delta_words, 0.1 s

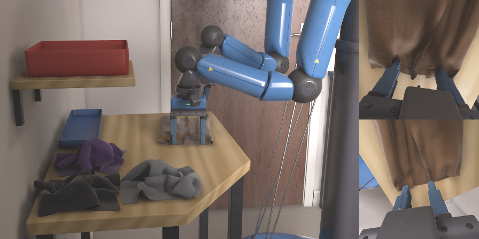R 54 345 1460, -22 97 0, -97 -22 1, 34. L 23 388 1201, 0 100 0, 100 0 -1, 69. Base. Camera 402, 0 27 96, 100 0 0

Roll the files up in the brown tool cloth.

R right 18 up 2 away 1 tipleft 1 open 2 L right 7 down 1 open 6 B500500500
